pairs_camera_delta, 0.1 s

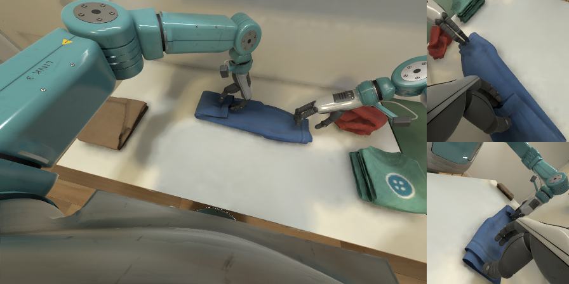R 322 -62 480, -7 46 89, -97 -22 4, 52, tips 15 13 124, 21 81 125, 4 80 125. L 55 -144 530, -51 30 80, -84 -40 -38, 37, tips 15 -21 124, 21 -72 125, 4 -73 125. Base. Head 12 62. Camera 452, 0 -47 -88

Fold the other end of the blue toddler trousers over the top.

R: position x=+0 y=+0 z=+0 grip=+1 thumb thumb_x=+0 thumb_y=+0 thumb_z=+0 index index_x=+0 index_y=+0 index_z=+0 middle middle_x=+0 middle_y=-1 middle_z=+0 | L: position x=+4 y=+1 z=+0 rotation rx=-0.5 ry=+1.8 rz=-0.9 grip=-1 thumb thumb_x=+0 thumb_y=+0 thumb_z=+0 index index_x=+0 index_y=+0 index_z=+0 middle middle_x=+0 middle_y=-1 middle_z=+1 | base forward=+0 left=+0 turn_left=+0.0
